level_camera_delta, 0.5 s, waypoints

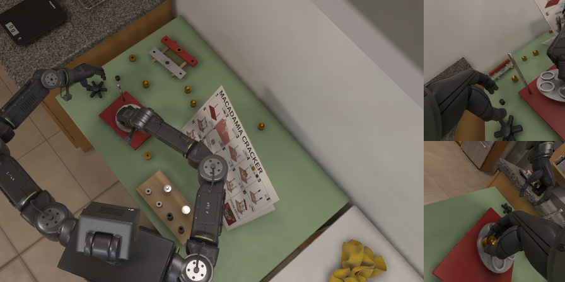R -247 1501 578, 0 100 0, -77 0 64, 17, tips 12 22 105, 20 51 105, 4 52 105, -9 36 47, -18 35 43. L -356 1435 716, 32 95 5, -72 27 -64, 40, tips 12 -13 105, 20 -66 105, 6 -65 105, -8 -34 56, -18 -33 50. Base. Camera 1550, 4 94 33, 100 -4 0

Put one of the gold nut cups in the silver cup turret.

R501495499500500500502t500499500i500501500m500501500r500499500l501499501 L465504501500500500501t500500500i500500500m500500500r500500499l500500500 B500500500
